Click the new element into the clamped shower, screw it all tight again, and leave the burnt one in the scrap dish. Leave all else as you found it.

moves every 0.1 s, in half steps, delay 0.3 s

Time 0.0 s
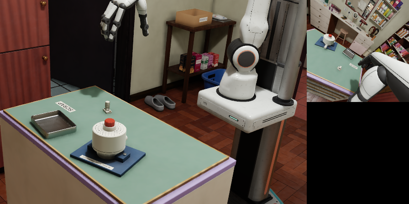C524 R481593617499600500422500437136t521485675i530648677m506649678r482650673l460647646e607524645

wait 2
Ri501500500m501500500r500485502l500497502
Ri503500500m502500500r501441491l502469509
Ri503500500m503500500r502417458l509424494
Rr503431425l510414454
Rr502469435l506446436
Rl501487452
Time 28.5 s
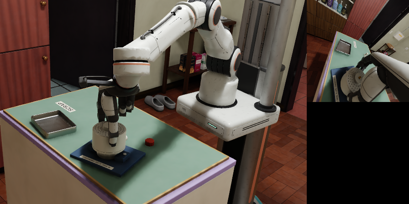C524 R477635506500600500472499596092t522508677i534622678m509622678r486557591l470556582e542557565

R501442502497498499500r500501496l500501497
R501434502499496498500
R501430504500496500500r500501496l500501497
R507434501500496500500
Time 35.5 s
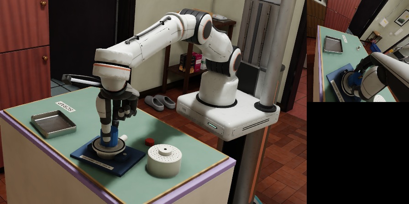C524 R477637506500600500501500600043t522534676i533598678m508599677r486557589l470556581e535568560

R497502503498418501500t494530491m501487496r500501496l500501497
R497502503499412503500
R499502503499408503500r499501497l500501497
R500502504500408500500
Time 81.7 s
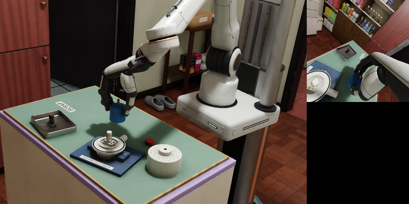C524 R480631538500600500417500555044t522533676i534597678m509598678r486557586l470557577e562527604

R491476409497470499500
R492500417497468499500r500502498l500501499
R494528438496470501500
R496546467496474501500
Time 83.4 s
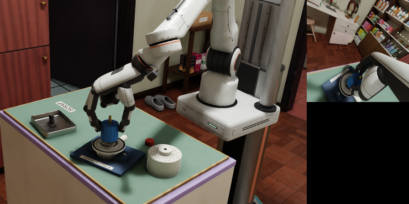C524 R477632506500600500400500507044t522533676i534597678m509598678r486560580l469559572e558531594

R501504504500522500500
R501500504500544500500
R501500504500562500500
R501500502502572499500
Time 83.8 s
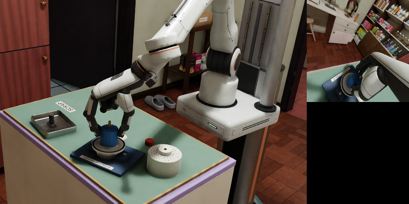C524 R477635506500600500401500511043t521533676i533597678m509598678r486561580l469559572e557532592

R501500502502574499500
R501500502502574499500
R501500504502576499500
R501500504501574497500
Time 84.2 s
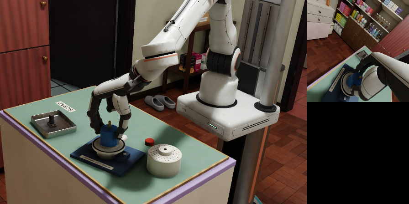C524 R477636506499600500417500556043t521533676i533597678m509598678r486561580l469559572e553539581

R501500504499558498500
R501500502499542498500
R501500502501528497500
R501500502501514497500
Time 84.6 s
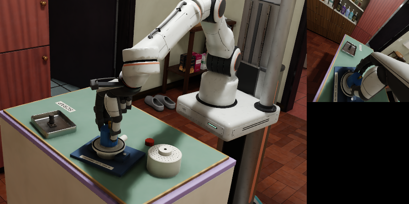C524 R477636506499600500459500591043t521533676i533597678m509598678r486561580l469559572e545552568

R503500501500504500500
hold
hold
Rt502520496i499490498m499489497
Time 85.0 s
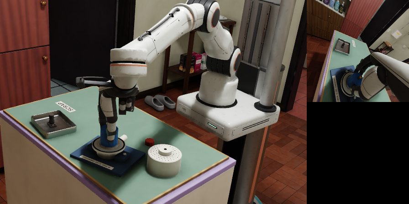C524 R477636506500600500476500597043t521533676i533597678m509598678r486561580l469559572e541559564

R497498503499496498500t501507499i500497499m500496499
R470488501499486498500t500499500i500501500m500501500
R442478506500474500500t500499500
R435478526499468503500t503499499i500503500m501501499
R453488545498466501500t501499500i500504500m500503500
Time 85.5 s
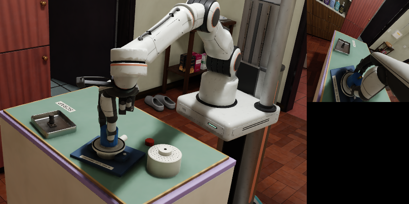C524 R477636506501600500474500597045t521532676i534598678m509599678r486561580l469559572e541559564

R469494547498466501500t500496500i500507500m500507500r500499502l500499502
R477496539498466501500t498495500i500508500m500507500r500498506l500500504
R489498537499466503500r500498505l501497507
R500498537501466502500t495497500r500498509l501499504
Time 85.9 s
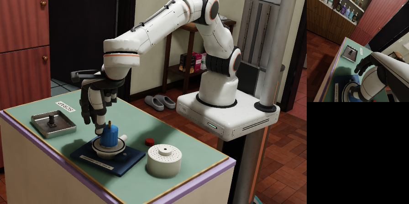C524 R465633511501600500452500588053t524527677i534601678m509602678r486561580l469559573e540554569

R515498533500466500500t493497500l502497505
R527498524500466500500t492496500r500499507l501498504
R534498510501466502500t493494500r500500503l501498504
R537500496500466500500t495493500r500500502
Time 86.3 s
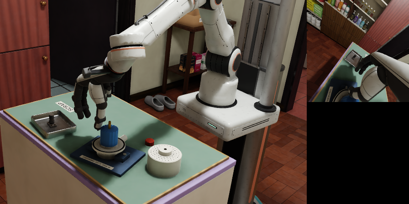C524 R462633517500600500435500576061t526526676i534608678m509608678r486558587l469557579e544544579

R536500483500466500500t497491500l500501502
R533500474500466500500t500491501
R527500465500466500500t502493501
R520498459498466501500t504496501
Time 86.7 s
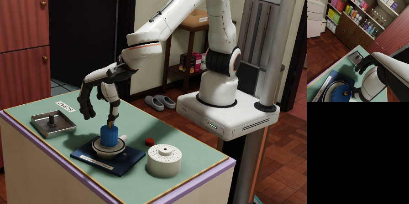C524 R469633520500600500416500555060t517527676i534608678m509608678r486557593l470555583e551536588

R511498457498468501500t504499500
R504496455498468501500t504502500
R491498456497468499500t503504500
R482496460497468499500t501505500
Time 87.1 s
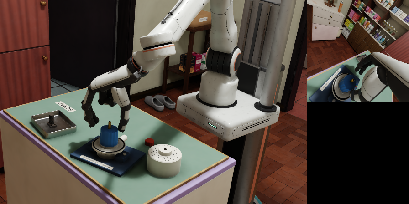C524 R474633513500600501406500534068t517519677i534608678m509608678r486557594l470556585e555534590

R473498465498468501500t501505500
R467496470498468501500t501506500
R461496479498468501500t501507500
R459496489496468501500t500508499
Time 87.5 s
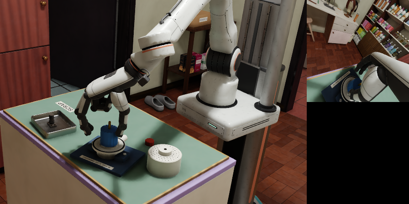C524 R473633501500600501400500507067t520519677i534608678m509608678r486557594l470556585e554535588

R460498501496466500500t498508499
R464498512497466499500t497507499
R471498525498468501500t495503500
R482498531498468501500t495500500
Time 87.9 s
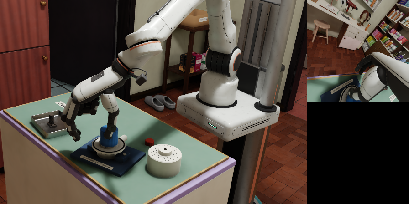C524 R465633496500600501402500482063t524524677i534608678m509608678r486557594l470556585e551536588

R496498534498468501500t496497500
R510500535498468501500t497496500
R522500532498468501500t498494500
R533500528497468499500t500492501
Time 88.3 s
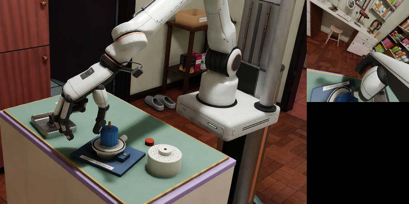C524 R460633500500600501409501458056t521531676i534608678m509608678r486557594l470556585e549534592

R542498529497468499500t502492501
R552500529499468498500t503492501
R558508509499470498500t504494501
R558514488499472498500t502500500
